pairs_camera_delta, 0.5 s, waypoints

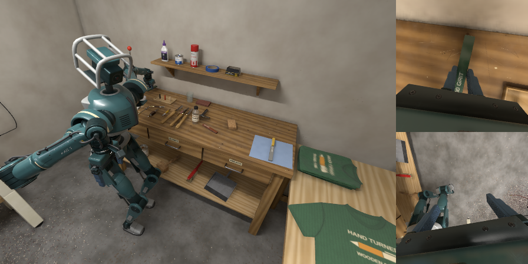R -344 158 731, -5 80 59, -23 57 -79, 110. L -482 -459 1895, -2 49 87, 86 45 -24, 24. Base. Camera 836, 5 -80 -59

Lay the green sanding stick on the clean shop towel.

R: position x=+0 y=+0 z=+0 | L: position x=+52 y=+65 z=-138 rotation rx=+7.5 ry=-29.0 rz=-12.3 grip=-24 | base forward=+0 left=+0 turn_left=+0.0
